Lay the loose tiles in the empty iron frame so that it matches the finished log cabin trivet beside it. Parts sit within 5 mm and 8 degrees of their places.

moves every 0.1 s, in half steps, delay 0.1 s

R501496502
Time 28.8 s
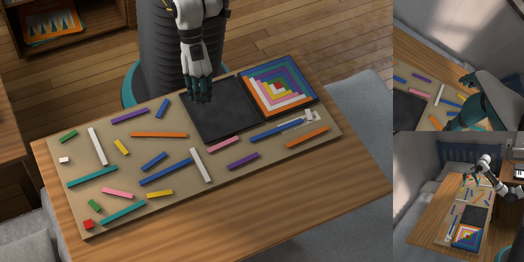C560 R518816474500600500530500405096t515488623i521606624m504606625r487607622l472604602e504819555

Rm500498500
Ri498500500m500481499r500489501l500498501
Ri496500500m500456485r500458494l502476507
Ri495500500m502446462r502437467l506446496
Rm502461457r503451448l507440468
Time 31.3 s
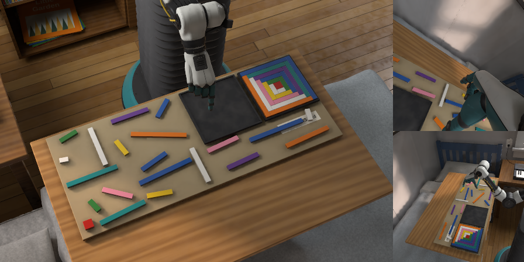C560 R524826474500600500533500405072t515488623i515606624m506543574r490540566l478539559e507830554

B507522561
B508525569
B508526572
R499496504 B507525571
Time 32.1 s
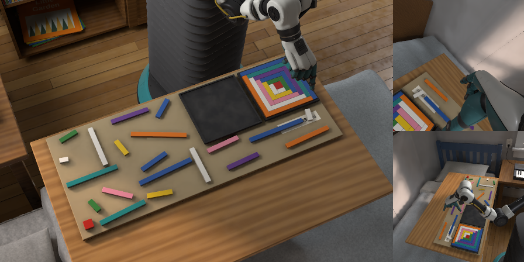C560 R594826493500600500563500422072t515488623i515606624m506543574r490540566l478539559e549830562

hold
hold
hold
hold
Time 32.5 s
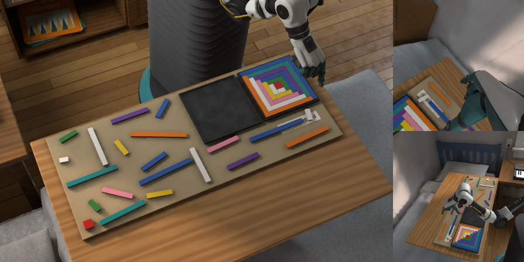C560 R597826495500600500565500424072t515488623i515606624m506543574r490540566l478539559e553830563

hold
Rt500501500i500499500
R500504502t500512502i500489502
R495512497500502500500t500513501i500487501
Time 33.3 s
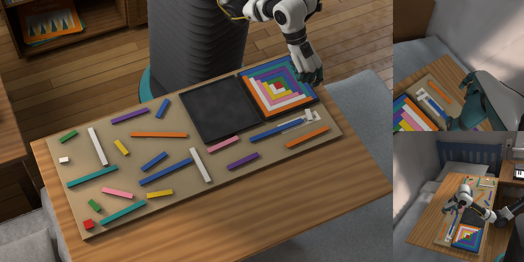C560 R596831493499600501562501422041t515507620i515583618m506543574r490540566l478539559e551832563

R487550486501508502500t501511489i501490493
R487550486501508502500t501512496i501490499
R487546486502508500500t501508499i501495500
R489548487504508501500t500502499i500496500
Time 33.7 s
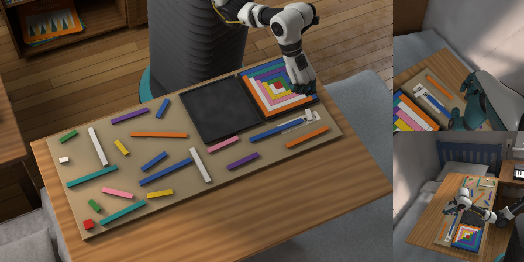C560 R593841490498600503558504418019t517522607i517570608m506543574r490540566l478539559e548836563

R489548487501508502500
R488548489501508502500t500499500i500498500
R490550489501506502500t500503500
R490548489502506500500t500504500
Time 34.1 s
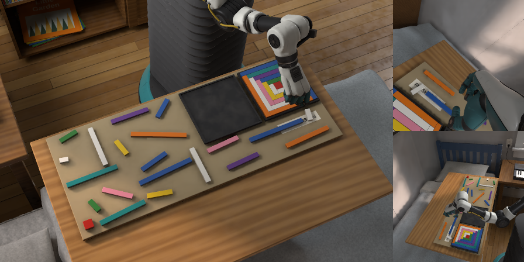C560 R591851487497600505553506416017t517523606i517567608m506543574r490540566l478539559e544840563

R490548489502506500500t500501499i500498499
R490548491502508500500t500504499i501494498m500500498r500501498l501501499
R490548491501508502500t500501500i500498500m500501500r500501500l501500500
R490550489501506502500t501505499i501496499m500500499r500500498l500500499
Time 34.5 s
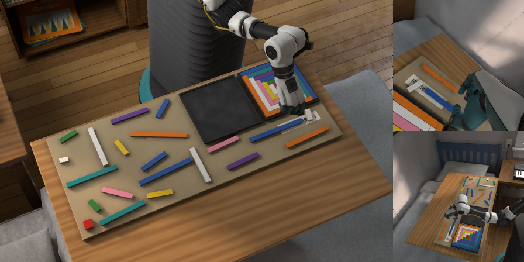C560 R589861485497600507549508413011t517527605i518564607m506543573r490541565l479539559e540843563

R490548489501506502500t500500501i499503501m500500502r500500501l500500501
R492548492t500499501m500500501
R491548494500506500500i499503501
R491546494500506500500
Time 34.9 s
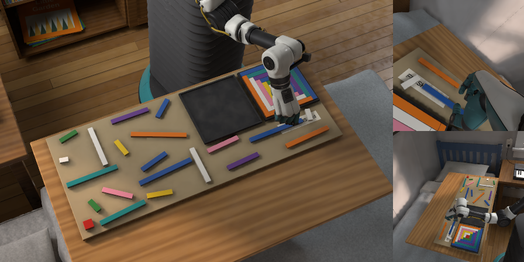C560 R587871482495600508546510412012t517528606i517566608m506543574r490541566l479539560e537845563

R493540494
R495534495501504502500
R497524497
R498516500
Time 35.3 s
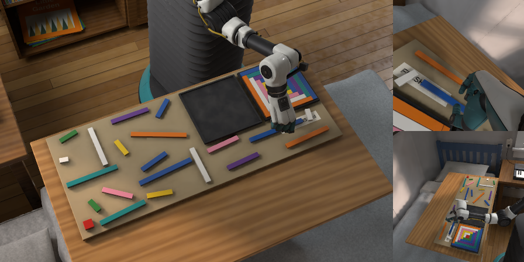C560 R586879481495599510543511410013t517527606i517566608m506544574r490541566l479539560e535846563

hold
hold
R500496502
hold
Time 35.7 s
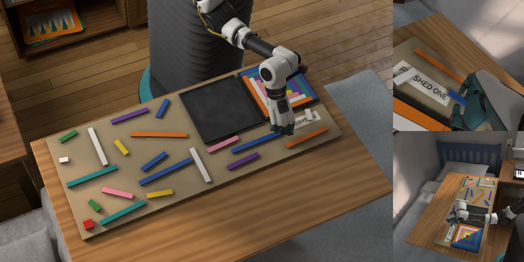C560 R586881480495599510543511410013t517527606i517566608m506544574r490541566l479539560e535846563

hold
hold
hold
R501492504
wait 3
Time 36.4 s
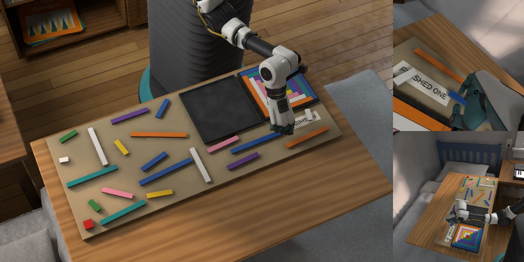C560 R586881481495599510543511410013t517527606i517566608m506544574r490541566l479539560e535847563

hold
R498496500
R492496498498500500500
R489496495
R489498495499500498500
R491496494499500498500
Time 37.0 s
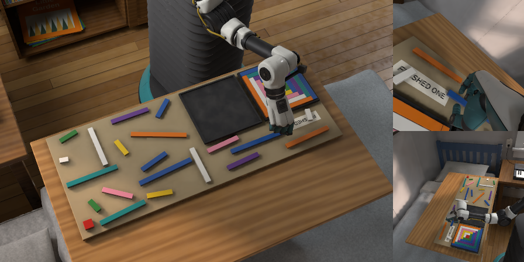C560 R585881480495599509543510410013t517527606i517566608m506544574r490541566l479539560e534847562

R489498495496500499500
R489496495
R489498495498502500500
R491498496
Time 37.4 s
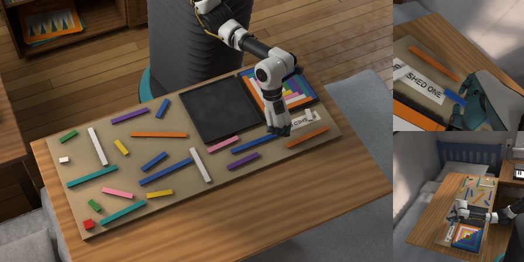C560 R583881478496600507543508410013t517527606i517566608m506544574r490541566l479539560e532848562

R491500496499500498500
R489498495
R489498495496500499500
R489498493
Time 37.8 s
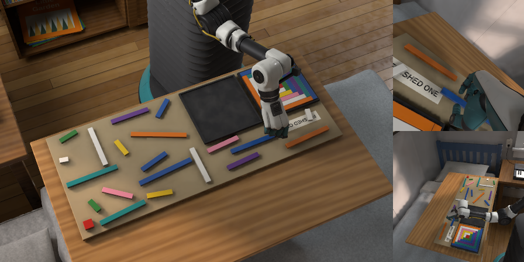C560 R581881477497600507543507410013t517527606i517566608m506544574r490541566l479539560e530848561

R491500496
R491498496498500500500
R491498496
R489498493498500500500
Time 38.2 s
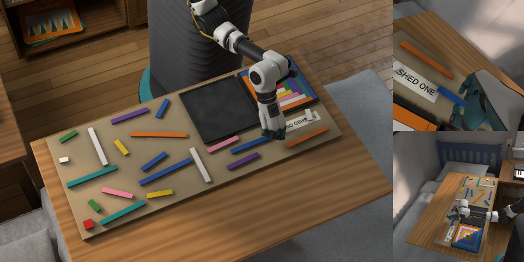C560 R579882475497600505543506410013t517527606i517566608m506544574r490541566l479539560e529849561

R489500493498500500500
R489500495
R491500496499500498500
R491500496497500497500
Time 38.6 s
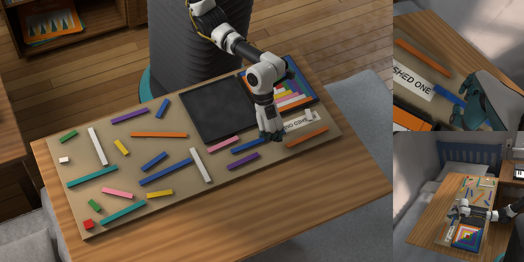C560 R577882474497600504543505410013t517527606i517566608m506544574r490541566l479539560e527850560

R491500496
R489500495
R489500495498500500500
R489500495
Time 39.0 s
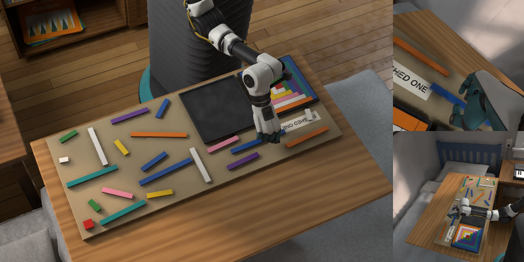C560 R575883472499600503543503410013t517527606i517566608m506544574r490541566l479539560e525850560

R491500496498500500500
R491498496
R491500496498500500500
R491500496
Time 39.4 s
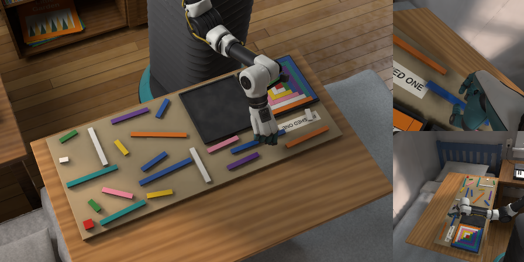C560 R573884471499600502543502410013t517527606i517566608m506544574r490541566l479539560e523851559

R491502496496500499500
R491502496
R491502496
R493502496499500498500
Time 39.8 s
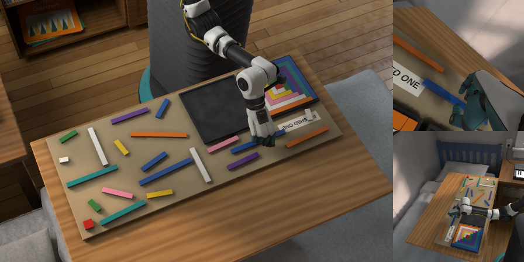C560 R571885470499600500543501410013t517527606i517566608m506544574r490541566l479539560e521851559

R496504499
R498506501
R500506502
R500506502
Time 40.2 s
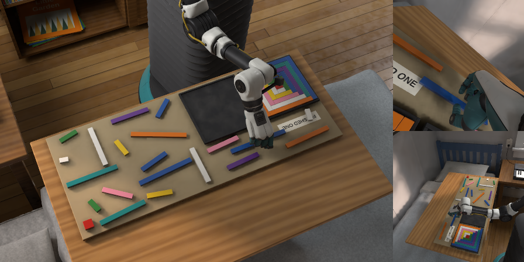C560 R570886469501600500543500410013t517527606i517566608m506544574r490541566l479539560e520852559

R501506502
R500506502
R499506504
R500504502
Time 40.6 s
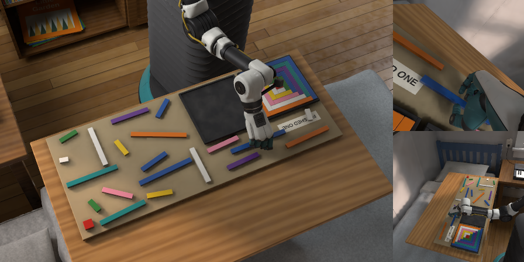C560 R570888469500600500543500410013t517527606i517566608m506544574r490541566l479539560e520852559

R501504502
R501504502
R501502502
R500502502
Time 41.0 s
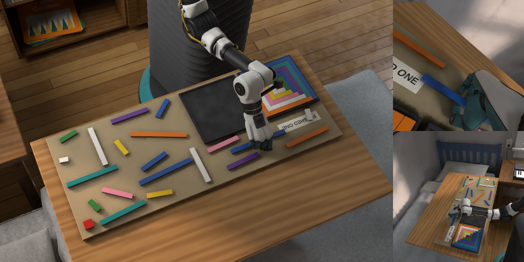C560 R570889469501600500543500410013t517527606i517566608m506544574r490541566l479539560e520852559

R500502502
R499504504
R500496502
hold
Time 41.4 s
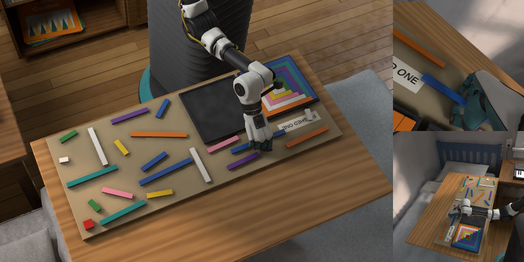C560 R570890469501600500543499410012t517527606i517566607m506544574r490541566l479539560e520852559

hold
hold
R501496504i500501500
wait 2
R500492502
R498488501t500502500i500498500
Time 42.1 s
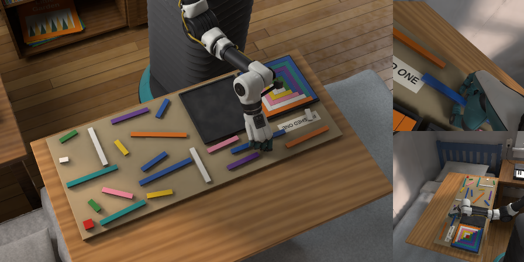C560 R570890469501600500543500410013t517527606i517567607m506544574r490541566l479539560e520852559

R498486501t500505500i500495500
hold
Ri501495500
Ri501495500
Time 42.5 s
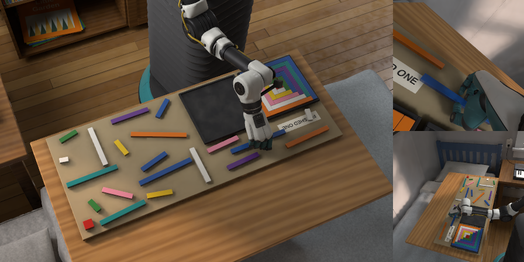C560 R570889469501600500543500410007t517531606i518563608m506544574r490541566l479539560e520852559

Rt500496500i500495500
Rt501498500i500499500
Rt501502499i500499499m500500499r500500499l500500499
Rt501505498i501497498m500500497r500500497l500500497
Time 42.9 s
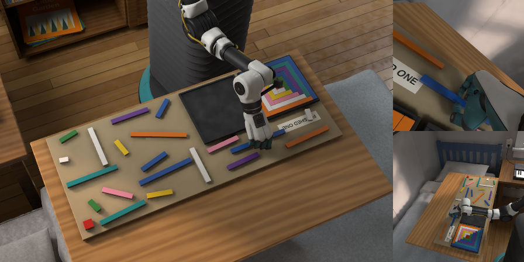C560 R570889469501600500543500410007t517529607i518559608m506544574r490541566l479539560e520852559

Rt500506497i501495497l501500497
Rt500503498i501496498m500500497r500500497
Rt500504499i501495498m500500497r500500497l500500498
Rt500505498i501494497m500500497l500500498
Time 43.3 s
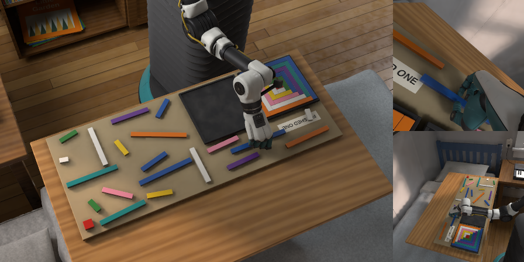C560 R570888469501600500543500410004t518532606i519559608m506544571r490541563l479539557e520852559

Ri501493497m500500497r500500497l500500498
Rt500506497m500500497r500500497l501501498
R500498502
R500496502m500500497r500501498l500501498
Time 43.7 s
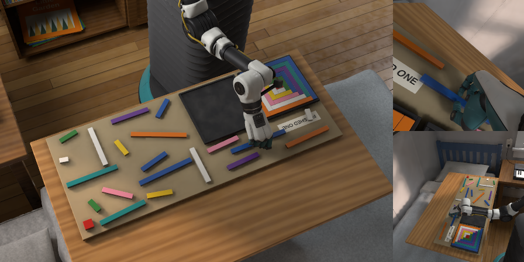C560 R570888469501600500543500410004t518532606i519559608m506544567r490540559l479540554e520852559

R500486502
R499474504500498502500
R498460508500492502500m500501499r499501498l500501499
R496452517500484500500
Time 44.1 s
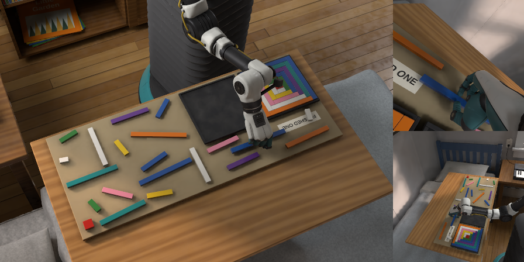C560 R570887469500600500543500410004t518532607i519559608m506544564r491541558l479541552e520852559

R492448531500470500500
R487452542500458500500
R484470554500444500500
R481486559500436500500
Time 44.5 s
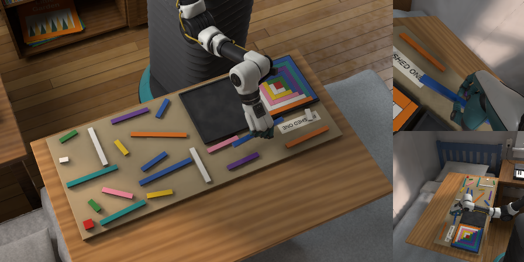C560 R569878473500600500558500419005t518532607i519559608m506545563r490542556l478542551e516853559

R480496563502432500500
R482496563502430500500
R481498565502430500500
R481498565500430500500
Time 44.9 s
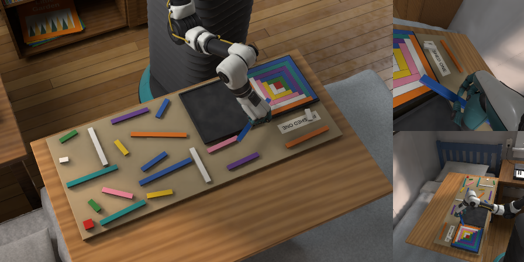C560 R565877484500600499587500450005t518533607i519559608m506545563r490542556l478542551e506856559

R481498565500430498500
R481496565502430499500
R479498565502432500500
R480498563502434500500
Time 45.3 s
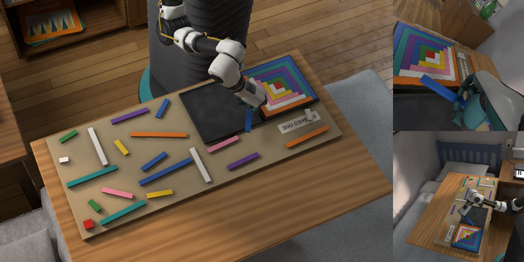C560 R561877497500600499600500494005t518533607i519559608m506545563r490542556l478542551e497856558

R484502556502440500500
R486504546502450500500
R492506533502464500500
R495506521502478500500
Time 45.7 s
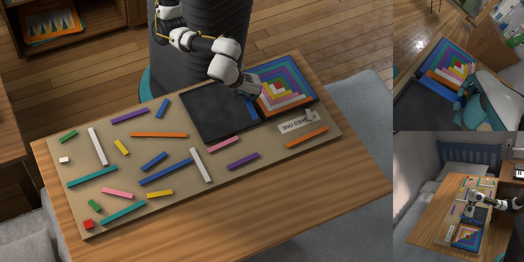C560 R558877507500600499594500533005t518533607i519559608m506545563r490542556l478542551e494856557

R499502512
hold
hold
R500496502500500500500
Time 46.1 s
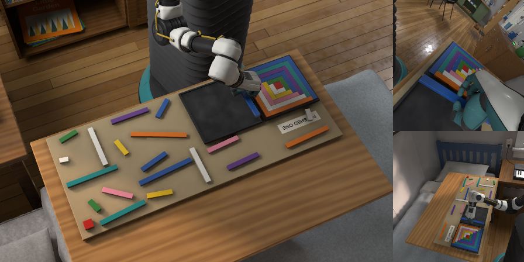C560 R557879510500600500591500542005t518533607i519559608m506545563r490542556l478542551e494856557

hold
R500506500
R500518498
R500528498498498500500
R500526500
R501518502
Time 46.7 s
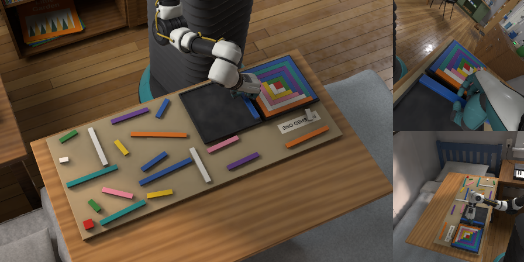C560 R557882509500600500590500543005t518533607i519559608m506545563r490542556l478542551e494857558

R501508504
R499502506
R498498508
R499498506502500500500
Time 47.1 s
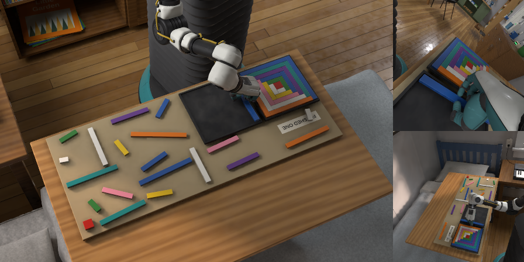C560 R557885509500600499590500543005t518533607i519559608m506545563r490542556l478542551e494857559

R501498504504500501500
R501500502505500503500
R501500502505500503500
R503500503
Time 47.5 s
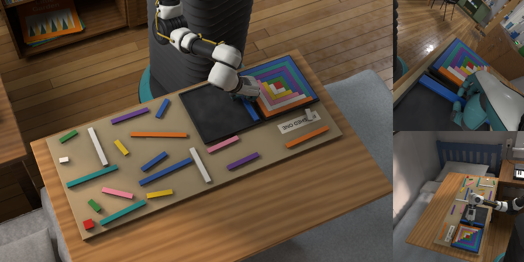C560 R557885510499600501590500543005t518533607i519559608m506545563r490542556l478542551e495857559

R505498503t500505498i501493496r500501500
R507498504t500502499i500497498
Rt500499500i500501500r500499500
Rt500497500i500503500r500499500
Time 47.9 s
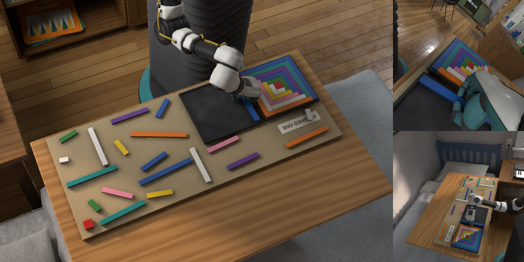C560 R558886510498600503590500543005t518532607i518559608m506545563r490543556l478542551e496857559

R500496502t500495500i500505500
Ri499507500m500499504r500499502l500499502
Ri499505500m500499507r500499506l500499503
Rm500499507
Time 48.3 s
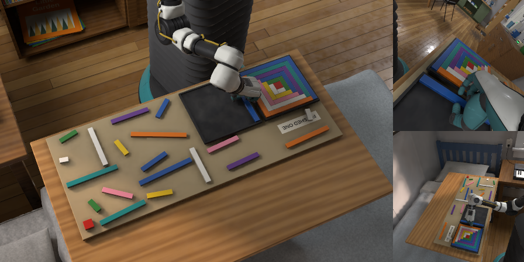C560 R558886510498600503590500543012t518528607i518565608m506544564r490541557l478541552e496857559

Rm500500506l501499505
Rm500500504r500500502
Ri500499500r500500502l500499504
Rr500500502
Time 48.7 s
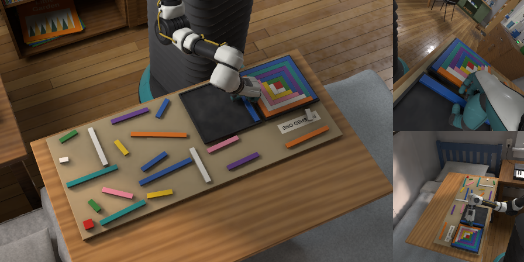C560 R558886510498600503590500543013t518527607i517567608m506543573r490540563l479540557e496857559

Rm500500501r500500502
Rr500500502
R500494502
R498486500500502500500
R491478494500506500500
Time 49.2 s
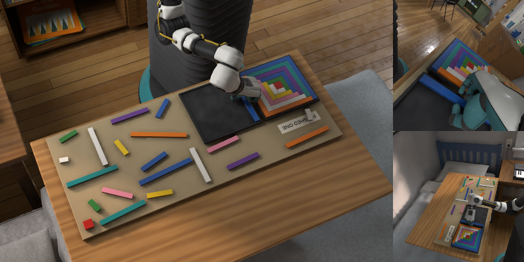C560 R558886510498600503590500543013t518527607i517566608m506543574r490540566l478539559e496857559

R477470476500516500500
R460468455500530500500
R437470430498544500500
R423476414498554500500
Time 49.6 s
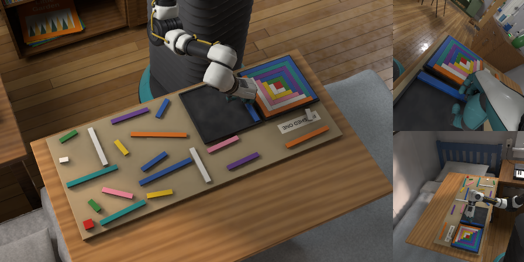C560 R553881504499600503595500531013t518527607i517566608m506543574r490540566l478539559e490855555

R416486409498558500500
R416492407498558500500
R418496407498558500500
R416496407498558500500
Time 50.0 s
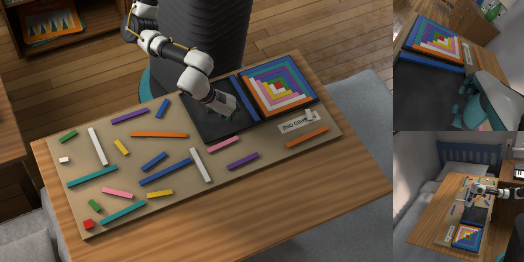C560 R537879486500600503600500493013t518527607i517566608m506543574r490540566l478539559e470847548

R418498407498558501500
R416498407496558501500
R416496407496560501500
R416500407498558501500
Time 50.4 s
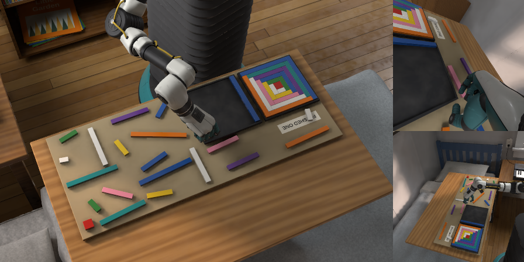C560 R521879467501600502590500456013t518527607i517566608m506543574r490540566l478539559e459838544

R418508407498558501500
R422516410498556501500
R428520418497552503500
R439520431497544503500
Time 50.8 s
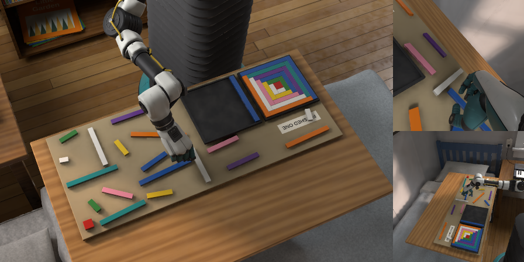C560 R504881449501600501567500425013t518527607i517566608m506543574r490540566l478539559e458835541

R456514452498532501500
R472510470498522501500
R488504489
R499500498500504502500
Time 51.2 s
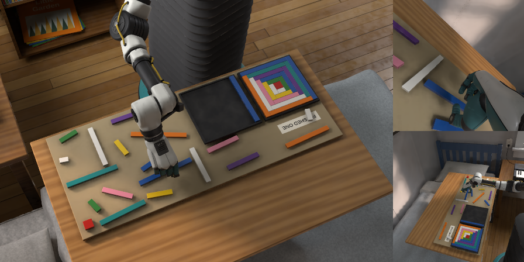C560 R496884440500600500550500413013t518527607i517566608m506543574r490540566l478539559e463835538

hold
hold
R500506502
R500516502
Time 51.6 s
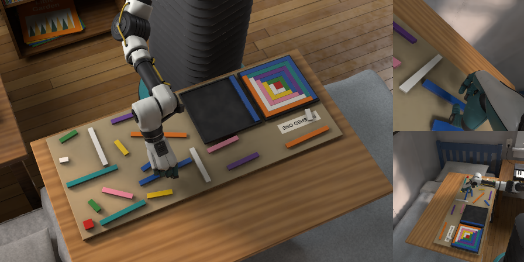C560 R496884439500600500549500413013t518527607i517566608m506543574r490540566l478539559e464835538

R500518502
R501512502
R501506502
hold
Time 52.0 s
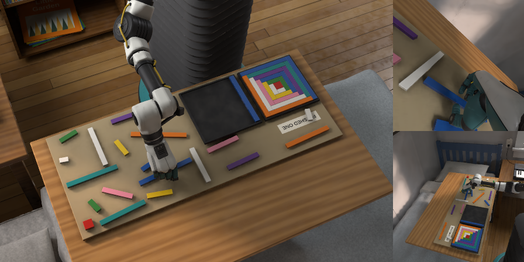C560 R496888439500600500549500413013t518527607i517566608m506543574r490540566l478539559e466836538

hold
hold
Rt500505500i501495500
hold
Ri501494500
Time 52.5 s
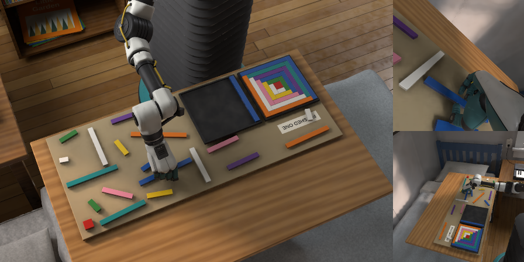C560 R496888439500600500549500413009t518530607i518564608m506543574r490540566l478539559e466836538

Ri500495500
Rt500501500i500495500
Rt500498499i500499499l501500500
Rt500501498i501497498m500500499r500500499l501500499
Rt500502498m500500497r500500497l501500498
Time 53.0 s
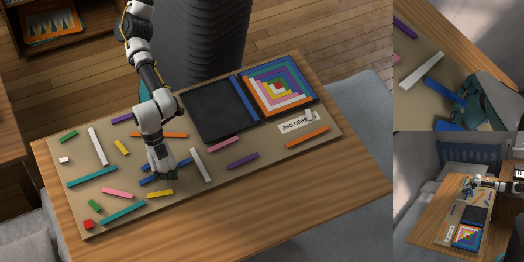C560 R496888439500600500549500413005t518531607i518559609m506543574r490540566l478539559e466836538

Rt500504499i500495498l500500497
Rt500505498m500500497r500500497
Ri501493497m500500497r500500497l500500498
Rt501505497m500500497r500500497l501501498
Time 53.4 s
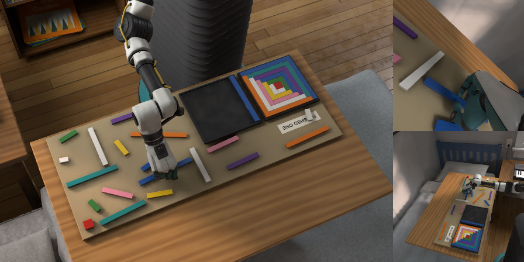C560 R496888439500600500549500413004t517532607i518559608m506543571r490540563l479539556e466836538

Ri502492496m500500497r500500497l501501498
R500496502
R501488502m500500497r500501497l500500498
R502478507
